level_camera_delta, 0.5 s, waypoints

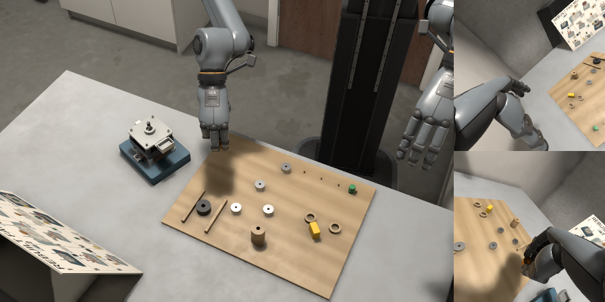R -42 904 785, 1 100 -2, -5 -2 -100, 15, tips 17 32 123, 25 64 125, 6 62 124, -14 42 56. L 332 722 625, 0 100 0, 56 0 83, 96, tips 17 13 122, 29 -106 123, 6 -107 125, -18 -107 121. Base. Camera 1038, -3 77 64, 100 3 0

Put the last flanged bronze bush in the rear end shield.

R387477541500527500485t500511497i500493498m500495498r500500500 L500500500500500500500 B500500500
